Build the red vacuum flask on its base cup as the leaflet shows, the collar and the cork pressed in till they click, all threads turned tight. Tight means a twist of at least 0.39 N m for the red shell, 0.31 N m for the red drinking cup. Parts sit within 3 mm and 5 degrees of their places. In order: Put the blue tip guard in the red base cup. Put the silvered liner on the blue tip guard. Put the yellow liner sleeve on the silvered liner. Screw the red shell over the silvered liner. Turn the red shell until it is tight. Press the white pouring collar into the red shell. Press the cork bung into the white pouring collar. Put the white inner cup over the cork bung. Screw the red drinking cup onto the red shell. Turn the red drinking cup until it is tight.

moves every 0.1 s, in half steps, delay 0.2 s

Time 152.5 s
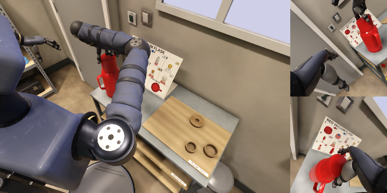C551 R455631427501600500584500555096t508489623i526604625m508607625r490541558l478541553e501580369 L371632433519597517428526435096t515512623i521394624m504394625r487393622l472396602e314632349

R505444496500498500500t502500500m499500500r500500502l500500502e501448488
R514426491500496500500r500500502e513442482
R534432478500486500500r500500502
R554454465499474502500r500500502l501500501
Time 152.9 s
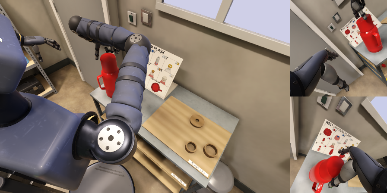C551 R455625427500600500583500555096t514488623i524604625m507606625r490541563l478540557e501575368 L371633433519597517428526435096t515512623i521394624m504394625r487393622l472396602e314632349

R570474457499468502500
R576480452500466500500
R573484452500468500500l500499501e602492447
R565484456500470500500e589494444
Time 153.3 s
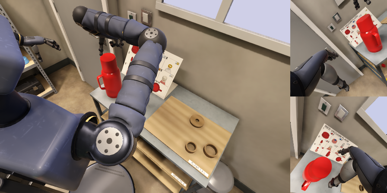C551 R465614421500600500573500568096t515488623i524604625m506606625r490540566l479540559e516568362 L371633433519597517428526435096t515512623i521394624m504394625r487393622l472396602e314632349

R556486462498474499500
R547488468498478499500
R538492476499482502500
R529494484499486502500
